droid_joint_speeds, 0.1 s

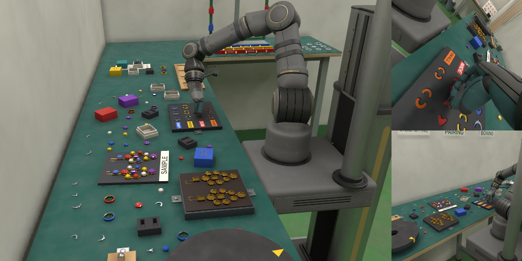R joints 104 35 65 108 0 78 -122, 302 -192 11, 0 0 -100, 10 100 0, 0, tips 15 31 90, 16 45 91, 5 37 55. Torso joints 395. Base. Camera 447 901 504, -11 -89 -45, -99 12 0

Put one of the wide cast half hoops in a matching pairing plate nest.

[-0.03, 0.03, -0.03, 0.00, -0.02, -0.03, 0.00, 1.00, 0.000, 0.000, 0.000, 0.000, 0.000, 0.000, 0.000, 0.000, 0.000, 0.000, 0.000, 0.000, 0.00]
